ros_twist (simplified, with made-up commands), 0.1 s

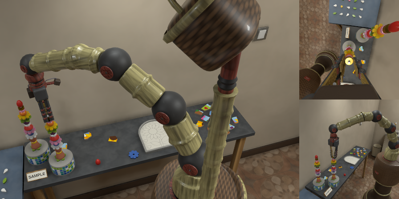R 736 -107 1117, 0 -1 -100, 70 -72 0, 26. Base. Camera -21 705 2047, 24 -73 -64, -95 -30 -1

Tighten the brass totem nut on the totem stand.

twist: {linear: {x: 0.000, y: 0.000, z: 0.000}, angular: {x: 0.00, y: -0.01, z: -1.71}}
gripper: {position: 0.017}
cmd_vel: {linear: {x: 0.000, y: 0.000}, angular: {z: 0.00}}
